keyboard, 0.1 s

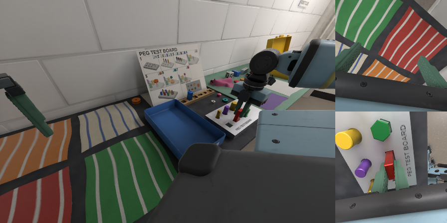R 305 302 387, -1 100 1, 55 1 -83, 13. L -231 132 80, 0 100 0, -58 0 -81, 110. Base. Head -54 37. Camera 371, 0 60 80, 100 0 0

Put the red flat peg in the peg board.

R> f3 x12
